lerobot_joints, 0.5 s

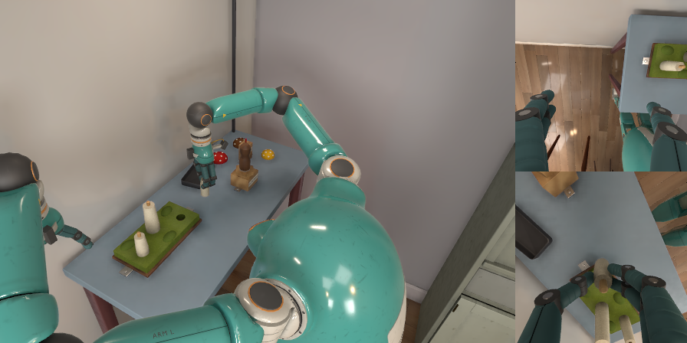R joints 110 62 -75 106 -71 93 97, 434 -143 165, -1 0 -100, -87 48 0, 17, tips 0 -17 145, 12 17 147, -12 17 146. L joints 111 86 -67 93 -69 112 -52, 432 349 280, 1 0 -100, 0 -100 0, 126, tips 0 75 145, 12 -74 147, -12 -74 147. Torso joints 469. Base. Camera -100 548 865, 36 -71 -61, -88 -48 5
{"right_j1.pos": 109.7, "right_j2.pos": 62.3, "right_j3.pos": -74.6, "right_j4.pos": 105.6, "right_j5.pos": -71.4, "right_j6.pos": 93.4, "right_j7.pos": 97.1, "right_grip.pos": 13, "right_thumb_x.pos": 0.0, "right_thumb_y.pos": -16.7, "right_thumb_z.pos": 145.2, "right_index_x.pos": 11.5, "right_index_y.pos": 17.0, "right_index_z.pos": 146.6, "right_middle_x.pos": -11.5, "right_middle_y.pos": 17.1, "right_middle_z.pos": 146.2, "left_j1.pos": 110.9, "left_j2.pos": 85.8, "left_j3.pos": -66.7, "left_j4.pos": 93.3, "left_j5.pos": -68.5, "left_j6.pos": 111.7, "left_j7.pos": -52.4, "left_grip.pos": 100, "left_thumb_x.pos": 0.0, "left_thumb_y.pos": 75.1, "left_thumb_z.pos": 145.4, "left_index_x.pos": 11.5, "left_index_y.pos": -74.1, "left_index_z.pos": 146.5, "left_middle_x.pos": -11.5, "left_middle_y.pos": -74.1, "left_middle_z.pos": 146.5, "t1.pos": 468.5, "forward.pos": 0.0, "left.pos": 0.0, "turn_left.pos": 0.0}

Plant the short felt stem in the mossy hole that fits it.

{"right_j1.pos": 107.9, "right_j2.pos": 47.4, "right_j3.pos": -77.8, "right_j4.pos": 91.4, "right_j5.pos": -77.2, "right_j6.pos": 89.8, "right_j7.pos": 96.0, "right_grip.pos": 2, "right_thumb_x.pos": 0.0, "right_thumb_y.pos": -1.0, "right_thumb_z.pos": 139.1, "right_index_x.pos": 11.5, "right_index_y.pos": 3.4, "right_index_z.pos": 141.6, "right_middle_x.pos": -11.5, "right_middle_y.pos": 5.5, "right_middle_z.pos": 141.3, "left_j1.pos": 111.0, "left_j2.pos": 85.9, "left_j3.pos": -66.6, "left_j4.pos": 93.4, "left_j5.pos": -68.4, "left_j6.pos": 111.8, "left_j7.pos": -52.3, "left_grip.pos": 100, "left_thumb_x.pos": 0.0, "left_thumb_y.pos": 75.1, "left_thumb_z.pos": 145.4, "left_index_x.pos": 11.5, "left_index_y.pos": -74.1, "left_index_z.pos": 146.5, "left_middle_x.pos": -11.5, "left_middle_y.pos": -74.1, "left_middle_z.pos": 146.5, "t1.pos": 468.0, "forward.pos": -0.1, "left.pos": 0.0, "turn_left.pos": 0.0}
